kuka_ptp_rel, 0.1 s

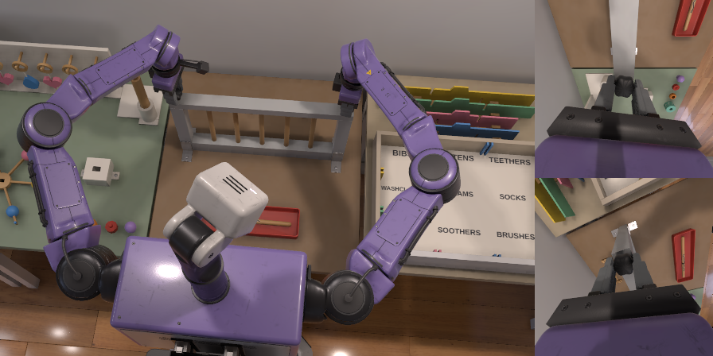R joints 105 38 67 74 76 95 104, 605 -250 297, 0 0 -100, -98 17 0, 32. L joints 112 29 55 75 90 87 -89, 598 196 297, 0 0 -100, -99 17 0, 32. Torso joints 810. Base. Camera -187 -130 1648, 39 4 -92, 10 -100 -1

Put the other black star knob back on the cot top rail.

R: PTP_REL {A1 -0.38, A2 0.06, A3 0.58, A4 -0.08, A5 -0.57, A6 0.40, A7 12.43}
R: GRIP(20.1)
L: PTP_REL {A1 -0.03, A2 0.06, A3 0.07, A4 0.05, A5 -0.07, A6 -0.06, A7 -12.49}
L: GRIP(20.4)
